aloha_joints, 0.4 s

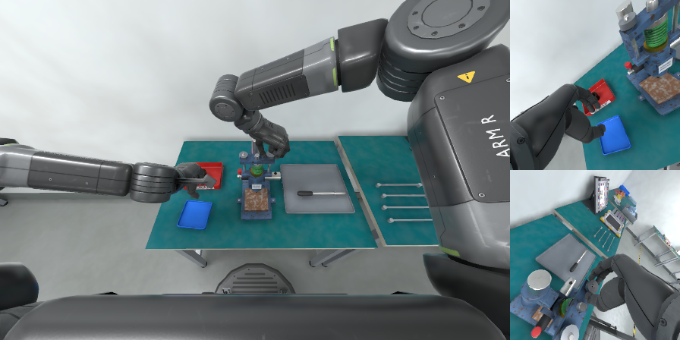R joints 115 1 -118 89 106 -101 161, 429 -47 1058, 0 0 -100, 10 -99 0, 22, tips 16 27 124, 24 64 125, 5 64 125, -10 43 56, -22 42 51. L joints 103 54 -122 140 38 -73 99, 358 185 971, 0 0 -100, -100 0 0, 32, tips 15 -23 124, 24 -70 125, 7 -70 125, -10 -40 66, -21 -39 59. Torso joints 359. Base. Head 0 52. Camera 71 2 1444, 61 0 -79, 0 -100 0
[1.790, 0.948, -2.136, 2.450, 0.660, -1.267, 1.734, 0.33, 0.015, -0.023, 0.124, 0.024, -0.070, 0.125, 0.007, -0.070, 0.125, -0.010, -0.040, 0.066, -0.021, -0.039, 0.059, 2.012, 0.020, -2.064, 1.550, 1.843, -1.755, 2.809, 0.23, 0.016, 0.027, 0.124, 0.024, 0.064, 0.125, 0.005, 0.064, 0.125, -0.010, 0.043, 0.056, -0.022, 0.042, 0.051, 0.359, 0.000, 0.000, 0.000, -0.001, 0.908]

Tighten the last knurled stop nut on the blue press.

[1.790, 0.946, -2.135, 2.448, 0.663, -1.266, 1.733, 0.33, 0.015, -0.023, 0.125, 0.024, -0.070, 0.125, 0.007, -0.070, 0.125, -0.010, -0.040, 0.065, -0.021, -0.039, 0.059, 2.060, 0.216, -2.032, 1.941, 1.391, -1.496, 2.275, 0.32, 0.015, 0.023, 0.124, 0.024, 0.069, 0.125, 0.005, 0.069, 0.125, -0.010, 0.044, 0.056, -0.022, 0.042, 0.051, 0.359, 0.000, 0.000, 0.000, -0.002, 0.908]
